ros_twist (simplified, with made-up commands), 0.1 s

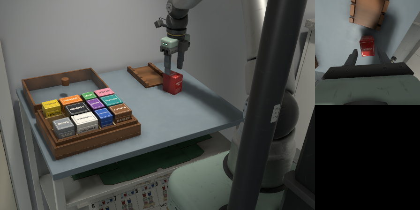R 578 -85 93, 0 0 -100, 34 -94 0, 60. Base. Camera -416 553 620, 75 -44 -50, -48 -88 4

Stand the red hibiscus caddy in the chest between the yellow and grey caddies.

twist: {linear: {x: 0.001, y: -0.001, z: -0.050}, angular: {x: 0.00, y: 0.00, z: 0.00}}
gripper: {position: 0.060}
cmd_vel: {linear: {x: 0.000, y: 0.000}, angular: {z: 0.00}}
